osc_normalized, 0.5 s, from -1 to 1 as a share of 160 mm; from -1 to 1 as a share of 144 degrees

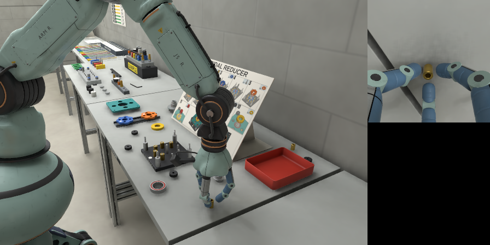R 269 -416 831, -1 0 -100, 93 36 -1, 23, tips 0 -20 147, 16 10 147, -17 10 147. Base. Camera -169 -784 1305, 62 66 -42, 73 -68 0

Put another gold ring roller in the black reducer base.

[-0.002, -0.002, -0.034, 0.000, 0.000, 0.000, 0.82, 0.000, 0.037, 0.000, -0.030, -0.019, 0.000, 0.022, -0.016, -0.001, 0.000, 0.000, 0.000]
